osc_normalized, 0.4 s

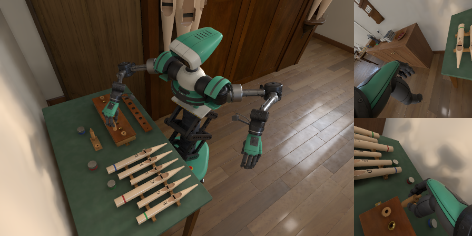R 544 -171 176, 5 2 -100, 95 32 5, 12, tips 15 34 123, 24 61 125, 6 61 125, -10 43 56, -22 42 51. L 302 537 283, 0 -1 -100, -87 -49 0, 62, tips 15 -9 125, 21 -85 126, 4 -86 125, -12 -86 122, -26 -84 111. Base. Camera 964 640 1093, -56 -44 -70, -67 74 6

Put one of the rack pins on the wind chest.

[-0.218, 0.101, -0.099, 0.001, -0.002, 0.023, 1.00, 0.000, 0.000, 0.000, 0.000, 0.000, 0.000, 0.000, 0.000, 0.000, 0.000, 0.000, 0.000, 0.000, 0.000, 0.000, 0.000, 0.000, 0.000, 0.000, 0.000, 0.000, -0.28, 0.000, 0.000, 0.000, 0.000, 0.000, 0.000, 0.000, 0.000, 0.000, 0.000, 0.000, 0.000, 0.000, 0.000, 0.000, 0.000, 0.000, 0.000]
